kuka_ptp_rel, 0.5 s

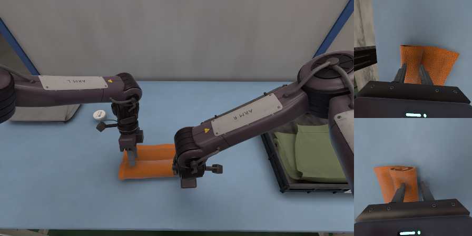R joints 96 11 -125 111 -58 -25 94, 407 -32 25, 32 1 -95, -95 -5 -32, 40. L joints 96 24 -122 81 -74 29 56, 445 162 58, -39 -2 -92, 92 4 -39, 34. Torso joints 758. Base. Head 0 49. Camera 134 1 646, 66 0 -75, 0 -100 0

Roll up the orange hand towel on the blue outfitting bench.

R: PTP_REL {A1 -0.01, A2 -0.01, A3 0.00, A4 -0.08, A5 0.03, A6 0.05, A7 -0.06}
L: PTP_REL {A1 4.18, A2 8.35, A3 1.14, A4 17.36, A5 6.04, A6 -14.90, A7 10.29}
